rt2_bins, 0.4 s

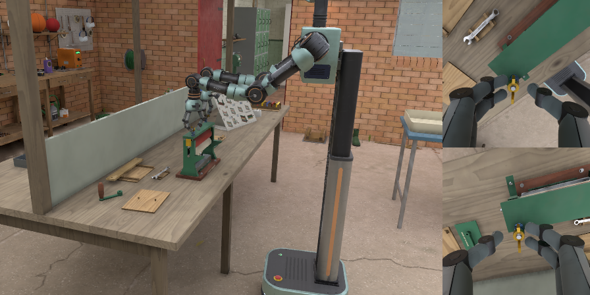R 626 -149 272, 0 0 -100, 29 96 0, 30, tips 0 -27 145, 12 21 146, -12 20 146. L 621 145 272, -1 0 -100, -77 -64 0, 28, tips 0 25 145, 12 -20 146, -12 -20 146. Base. Camera 125 2027 800, 18 -94 -31, -98 -19 3

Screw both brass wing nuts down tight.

0 129 129 128 128 128 128 222 128 130 128 128 122 128 128 122 128 128 129 127 128 128 128 225 128 124 128 128 134 128 128 134 128 128 128 128
